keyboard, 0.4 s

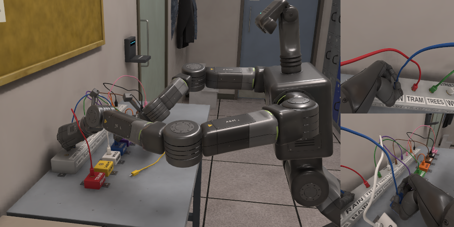R -201 508 1191, -66 74 -12, -18 0 98, 0, tips 19 36 105, 19 54 106, 6 44 63, -10 41 57, -22 41 51. L -333 489 1128, -12 74 66, 98 0 19, 0, tips 19 -36 105, 19 -53 106, 6 -44 63, -9 -41 57, -22 -41 52. Base. Camera 1376, 0 32 95, 100 -1 0

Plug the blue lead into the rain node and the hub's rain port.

R> d1 r5 thumb 0 0 1 index 0 0 1 ring -1 1 -1 L> r5 thumb -1 0 1 index 0 0 2 ring -1 -1 -1 little 0 -1 -1
